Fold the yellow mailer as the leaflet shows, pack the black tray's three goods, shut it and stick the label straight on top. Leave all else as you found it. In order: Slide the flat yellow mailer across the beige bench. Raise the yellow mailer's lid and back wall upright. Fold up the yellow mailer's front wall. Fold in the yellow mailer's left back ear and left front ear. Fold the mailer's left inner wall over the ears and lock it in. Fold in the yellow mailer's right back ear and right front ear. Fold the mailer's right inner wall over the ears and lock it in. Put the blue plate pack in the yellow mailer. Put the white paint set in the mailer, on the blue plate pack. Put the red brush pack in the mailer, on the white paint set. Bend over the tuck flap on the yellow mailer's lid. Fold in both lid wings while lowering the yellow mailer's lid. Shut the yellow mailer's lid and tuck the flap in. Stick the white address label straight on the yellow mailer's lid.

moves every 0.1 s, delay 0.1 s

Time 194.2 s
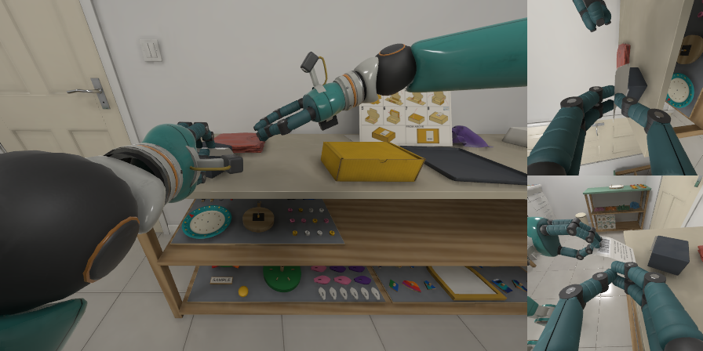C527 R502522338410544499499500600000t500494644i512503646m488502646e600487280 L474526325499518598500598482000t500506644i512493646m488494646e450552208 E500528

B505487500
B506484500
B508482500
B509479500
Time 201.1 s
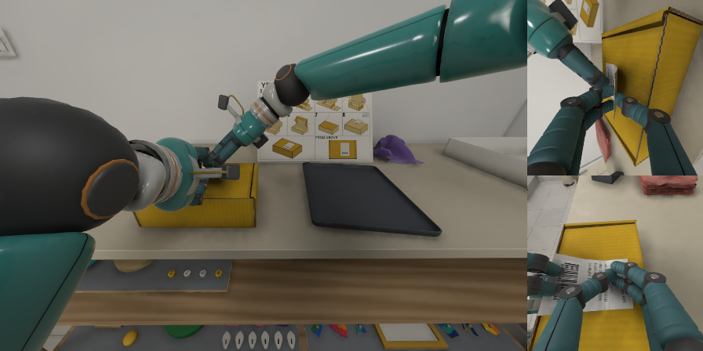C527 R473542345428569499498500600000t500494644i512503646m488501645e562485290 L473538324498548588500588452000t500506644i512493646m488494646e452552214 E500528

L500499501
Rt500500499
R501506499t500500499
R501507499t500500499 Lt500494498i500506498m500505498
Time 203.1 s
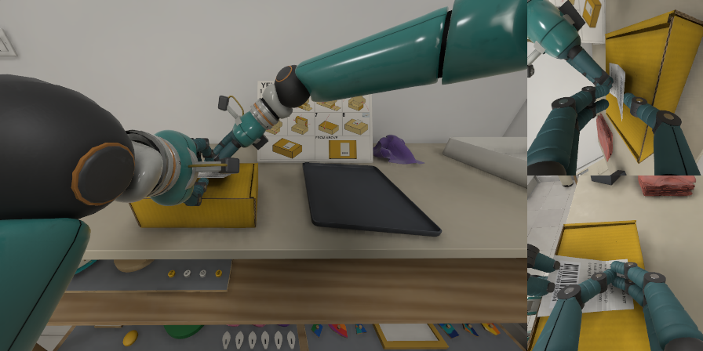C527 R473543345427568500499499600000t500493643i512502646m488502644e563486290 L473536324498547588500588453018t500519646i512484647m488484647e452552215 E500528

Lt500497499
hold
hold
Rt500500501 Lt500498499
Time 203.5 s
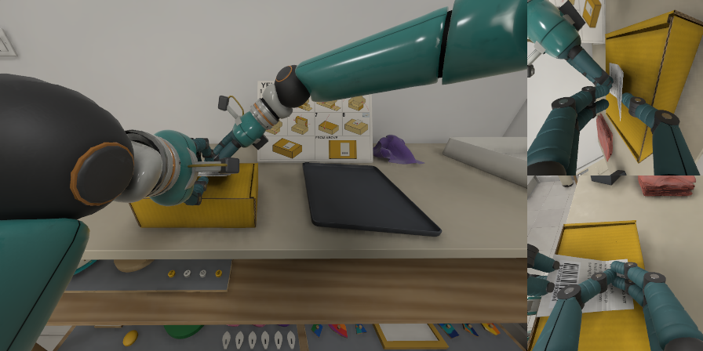C527 R473543345427568500499499600000t500493643i512502646m488502644e563486290 L473536323498547588500588453016t500517646i512484647m488484647e452552215 E500528

L500499499
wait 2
L500500499
hold
Lt500498499
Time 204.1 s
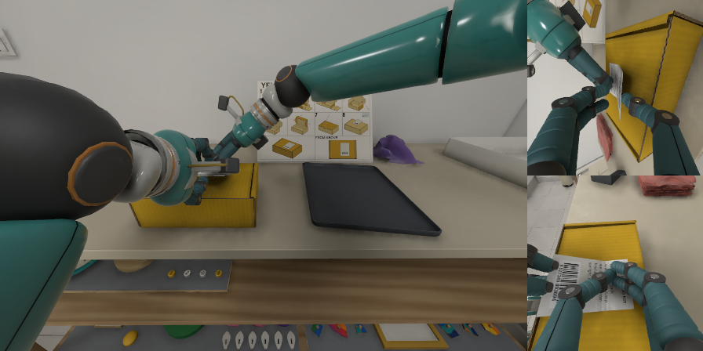C527 R473543345427568500499499600000t500493644i512502646m488502644e563486290 L473536323498547588500588453016t500517646i512484647m488484647e453552215 E500528

hold
hold
Rt500501500 L500500499t500499499
hold
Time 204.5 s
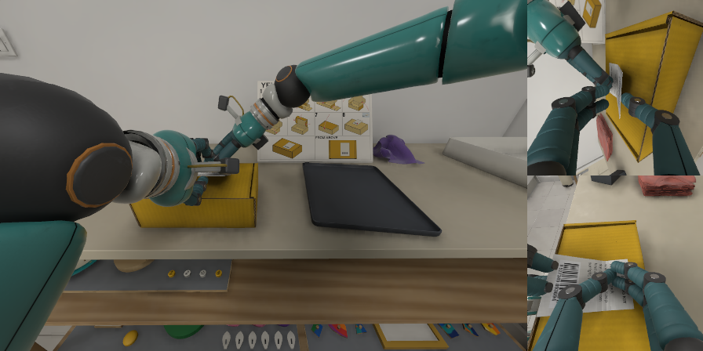C527 R473543345427568500499499600000t500493644i512502646m488502644e563486290 L473536323498547588500588453016t500517646i512484647m488484647e452552215 E500528

L499500499t500501500
hold
hold
hold
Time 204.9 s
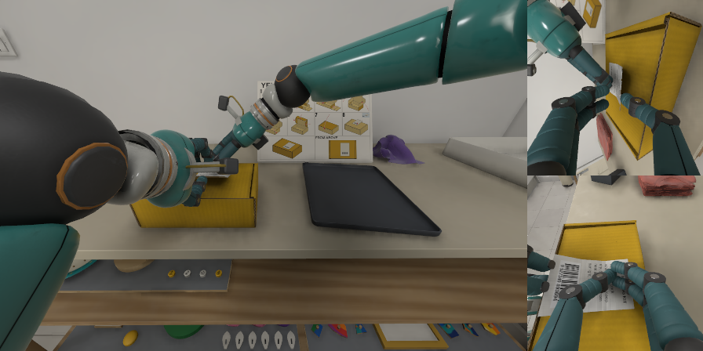C527 R473543345427568500499499600000t500494644i512502646m488502644e563486290 L473536322498547588500588453015t500516645i512484647m488484647e452552215 E500528

hold
hold
L500502501
hold
hold
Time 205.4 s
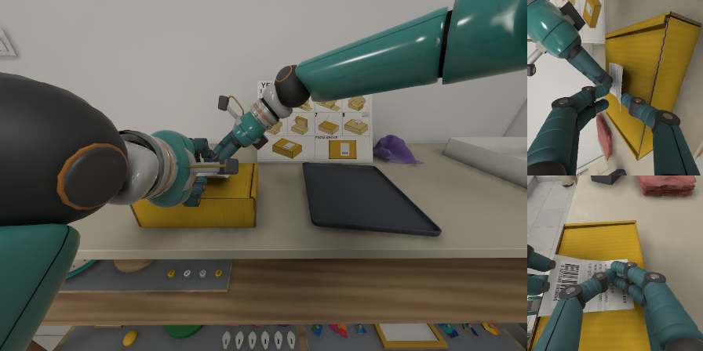C527 R473543345427568500499499600000t500494644i512503646m488502644e563486290 L473536322498547588500588453016t500517645i512484647m488484647e452552214 E500528

hold
L500500497
L499500493
R501513496 L495499489500501500500
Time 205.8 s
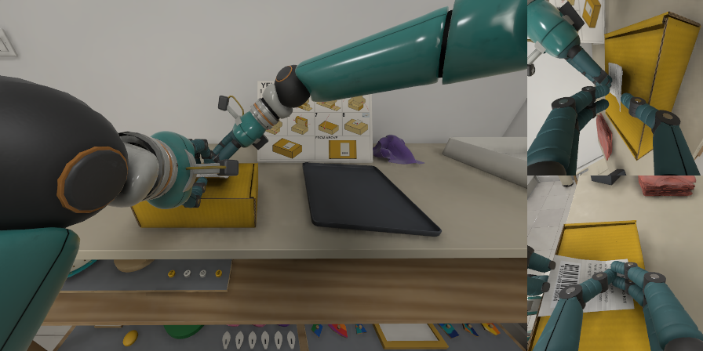C527 R473543345427568500499499600000t500494644i512503646m488502644e563486290 L473536322498547588500588453016t500517645i512484647m488484647e452552214 E500528

R501512497 L490497487t500505500i500496500m500496500
R501509497 L483494489500502499500t500507500i500493500m500493500
R501506497 L474493493501504498500e472502496
R501501496 L463491497501506498500t500504500
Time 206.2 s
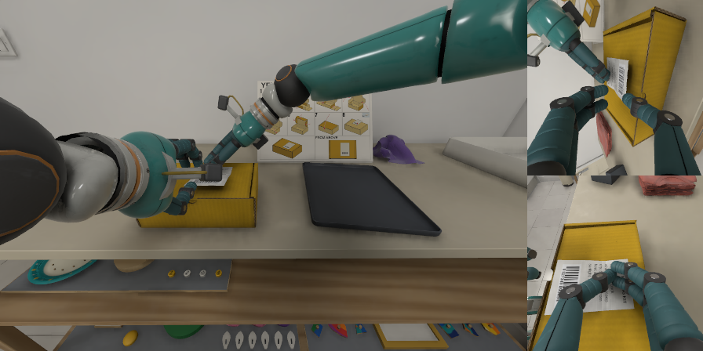C527 R473543345427569500499499600000t500494644i512503646m488502644e563486290 L469534316500547588500588453022t500520645i512481647m488481647e449552209 E500528

R501498494 L456490501501508497500
R501496490m500499500 L452489504502509497500
R500495487m500499500 L450490506502509497500
R500500485e510494499 L451491506502509496500
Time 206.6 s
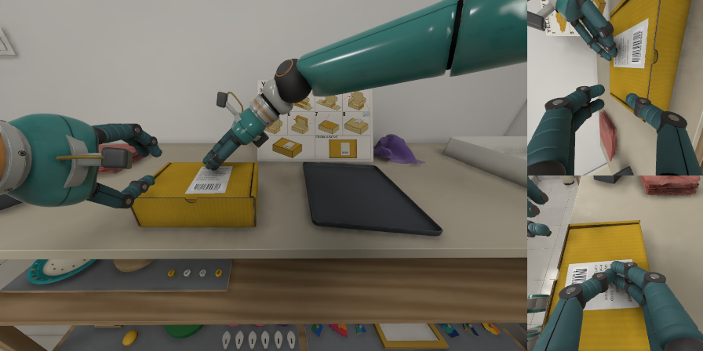C527 R473541343428569499498500600000t500494644i512503646m488503646e566483291 L454530316510545589498589455030t500524645i512477647m488477647e428551209 E500528

R500505486m500499500e509496499 L456492505502509496500
R500508489 L468494503501506497500
R501512492 L480497502500504498500
R501510496 L491499502
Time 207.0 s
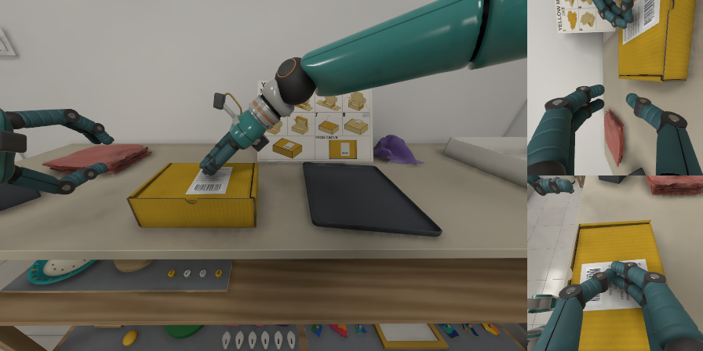C527 R473542337428570499498500600000t500494644i512503646m488503646e570482291 L433525318525541588497591458030t500524645i512477647m488477647e408545207 E500528

R501512497m500499500
R501513497 L500503500500500500500
R501513496t500501500
Rt500502500
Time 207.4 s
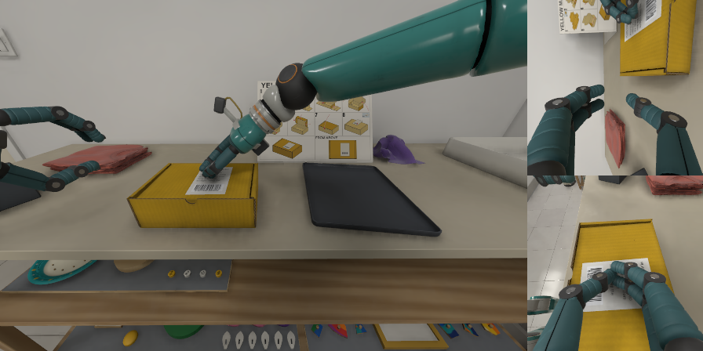C527 R473543336427568500499499600000t500494644i512503646m488502645e571483290 L430525318527541587496591459030t500524645i512477647m488477647e405544207 E500528

hold
R501510497
R501507497
R501503496
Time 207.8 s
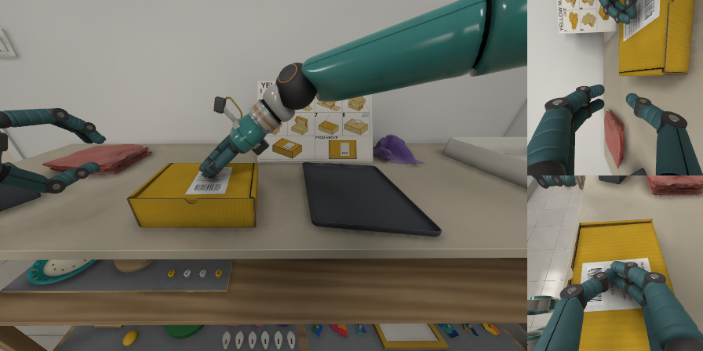C527 R473543336427569500499499600000t500494645i512503646m488503645e571483290 L430525318527541587496591459030t500524645i512477647m488477647e405544207 E500528

R501499494
R500497490
R500495488
R500497486
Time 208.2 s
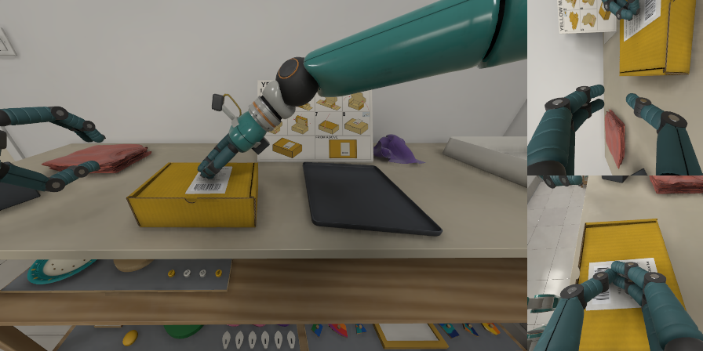C527 R473542333428569499498500600000t500494645i512503646m488503646e573481290 L430524318527541587496591459030t500524645i512477647m488477647e405544207 E500528

R500502484
R500507487
R500509490
R500510494
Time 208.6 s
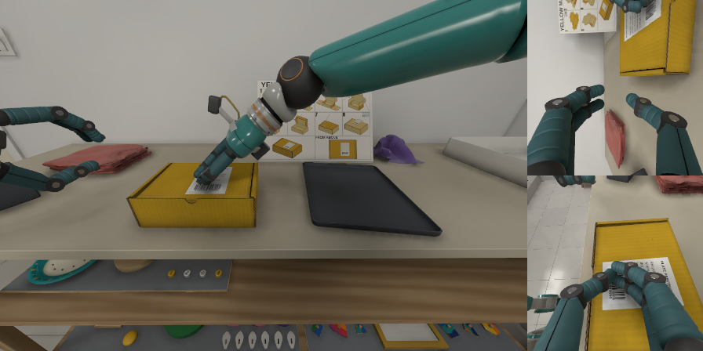C527 R473542328428569499498500600000t500494645i512503646m488503646e576480290 L430524318527540587496591459030t500524645i512477647m488477647e405544207 E500528

R500511497
R501512497e498503500
R501513496
Rm500499500
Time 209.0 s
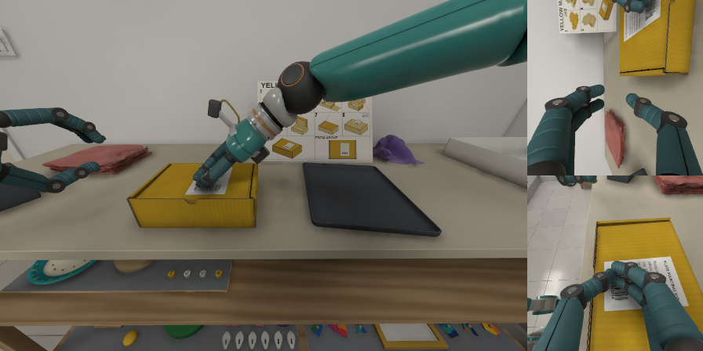C527 R473543327427568500499499600000t500494645i512503646m488502645e576480290 L430525318527541587496591459030t500524645i512477647m488477647e405544207 E500528

R501513496
hold
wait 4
L500499500
hold
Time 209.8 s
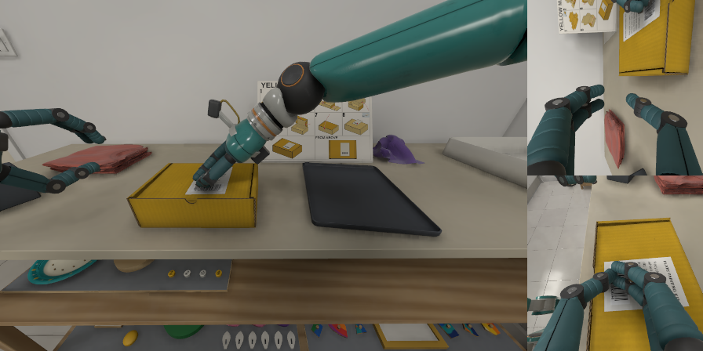C527 R473543327427568500499499600000t500494645i512503646m488502645e576480290 L430525318527541587496591459030t500524645i512477647m488477647e405544207 E500528

hold
L500500501
hold
R501512496
R501505497
R503497498
R507489500
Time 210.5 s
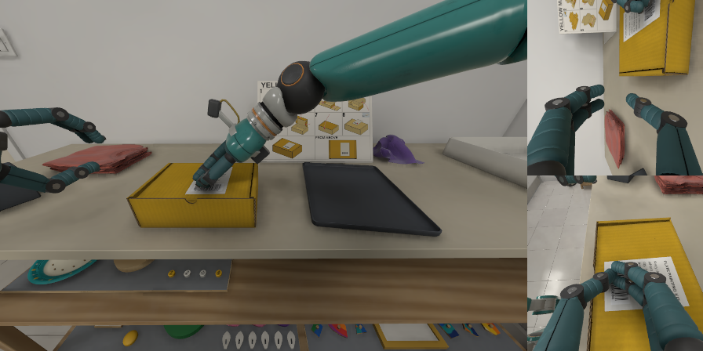C527 R473543326427569500499499600000t500494645i512503646m488503645e576479290 L430525318527541587496591459030t500524645i512477647m488477647e405544207 E500528

R513481502500500501500
R524482503500501502500t500496500i500504500m500504500
R533486503500502503500t500488501i500513501m500513501
R541489503500502504500t500483501i500518501m500518501e538499487
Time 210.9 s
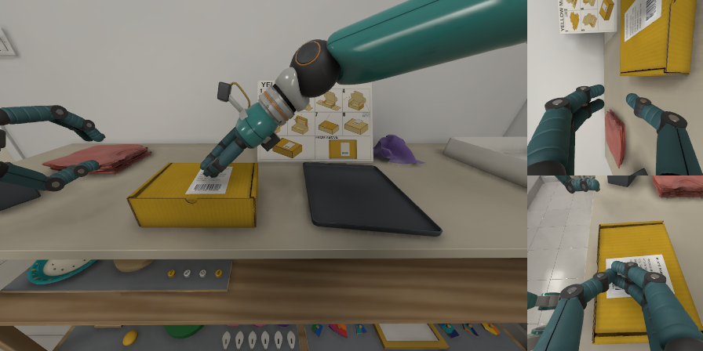C527 R480536327427568500499499600000t500494645i512504646m488503646e583476289 L430524318527540587496591459030t500524645i512477647m488477647e405544207 E500528

R547490504500501504500t500485501i500516501m500516501e540501483
R550491504499501504500t500491500i500510500e540504480
R549491504500502505500m500505500e537505478
R547493504500502504500e534505478
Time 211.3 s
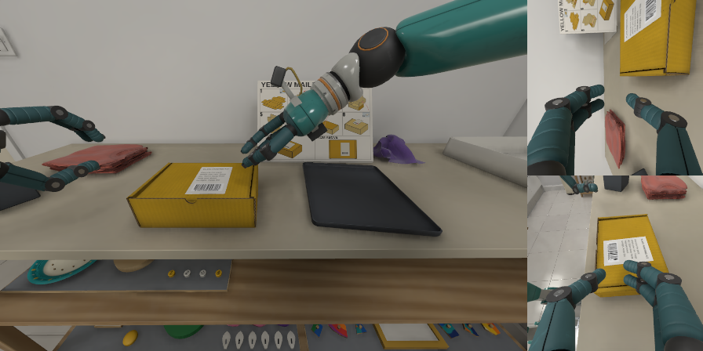C527 R499531329423564502502500600027t500477646i512521647m488521647e600476282 L430524318527540587496591459030t500524645i512477647m488477647e405544207 E500528

R543493503500502504500e528504479
R532497502e519503485
R521496502500501502500e511501490
R509500501
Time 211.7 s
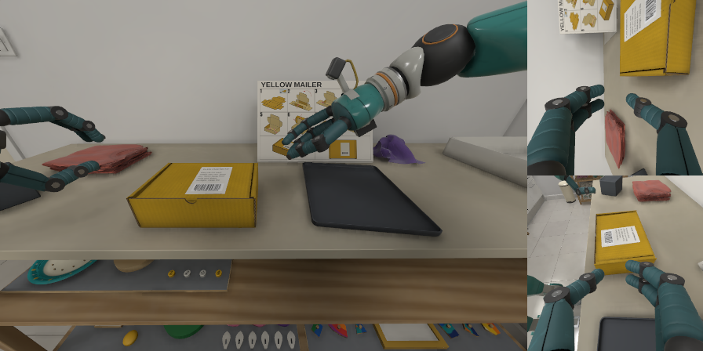C527 R516528330420560504505500600030t500476646i512522647m488523647e613477273 L430524318527541587496591459030t500524645i512477647m488477647e405544207 E500528

hold
hold
R500501500
hold
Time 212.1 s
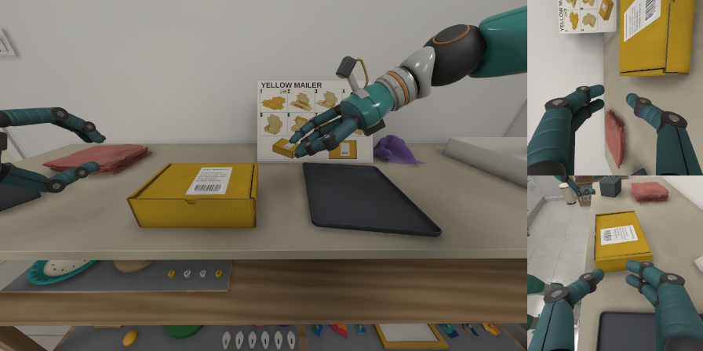C527 R520527331419559505506500600030t500476646i512523647m488523647e614477272 L430525318527541587496591459030t500524645i512477647m488477647e405544207 E500528

hold
hold
hold
hold
